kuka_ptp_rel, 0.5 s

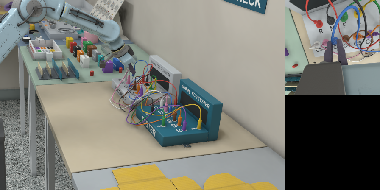R joints 59 41 -20 75 -3 38 6, 269 -672 113, 2 -56 -83, -100 0 -2, 11. Torso joints 398. Base. Camera -1291 -114 659, 87 -34 -37, -34 -94 8

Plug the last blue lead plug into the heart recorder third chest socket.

PTP_REL {A1 -1.82, A2 0.57, A3 -1.34, A4 4.63, A5 1.12, A6 -9.25, A7 3.15}
GRIP(0.5)
